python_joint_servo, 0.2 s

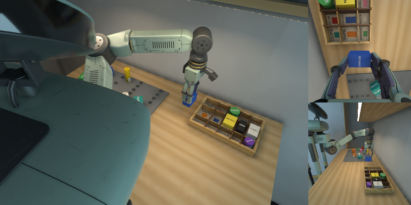R joints -31 112 76 106 64 97 27, 624 -200 140, -1 0 -100, -96 28 1, 60. Torso joints 569. Base. Camera 27 -252 677, 66 24 -71, 35 -94 0
arm.servo_j([-0.548, 1.956, 1.324, 1.853, 1.124, 1.687, 0.474])
arm.gripper.move(0.060)
torso.move(0.569)
base.move(0.000, 0.000, 0.000)

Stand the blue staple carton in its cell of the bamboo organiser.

arm.servo_j([-0.402, 1.972, 1.380, 1.768, 1.141, 1.661, 0.409])
arm.gripper.move(0.051)
